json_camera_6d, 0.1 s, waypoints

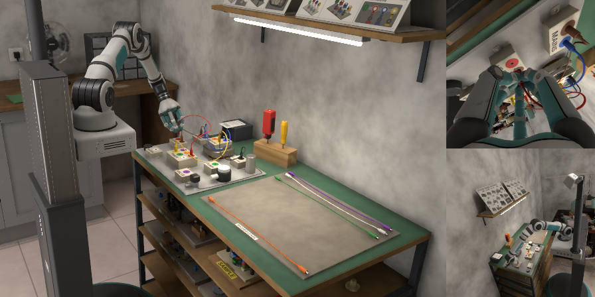R -214 -92 2113, 40 92 -2, 54 -25 -80, 6, tips 0 -11 142, 10 -4 146, 8 8 144, -8 7 144, -10 -4 146. Base. Camera 817, 2 -92 -38
{"arm": {"position": [-0.214, -0.092, 2.113], "rotation": [0.741, -0.308, 0.596, 0.540, -0.254, -0.802], "gripper": 0.006, "thumb": [0.000, -0.011, 0.142], "index": [0.010, -0.004, 0.146], "middle": [0.008, 0.008, 0.144], "ring": [-0.008, 0.007, 0.144], "little": [-0.010, -0.004, 0.146]}, "base": [0.000, 0.000, 0.000]}

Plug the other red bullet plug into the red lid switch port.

{"arm": {"position": [-0.214, -0.093, 2.113], "rotation": [0.741, -0.308, 0.597, 0.541, -0.254, -0.802], "gripper": 0.034, "thumb": [0.000, 0.013, 0.123], "index": [-0.031, 0.010, 0.100], "middle": [-0.018, -0.025, 0.103], "ring": [0.018, -0.026, 0.102], "little": [0.032, 0.011, 0.100]}, "base": [0.000, 0.000, 0.000]}
